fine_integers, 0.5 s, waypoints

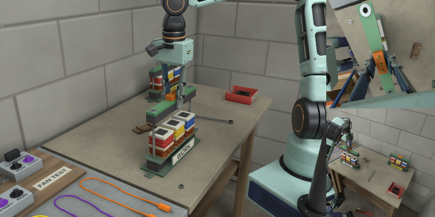R 354 227 190, 1 -2 -100, 91 41 0, 29. Base. Camera -319 717 530, 76 -51 -40, -56 -83 0
35386,22695,19026,17013,26165,-125,2943,0,0,0

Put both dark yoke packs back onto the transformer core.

35330,22665,18374,16898,26238,-124,0,-15,-1,0
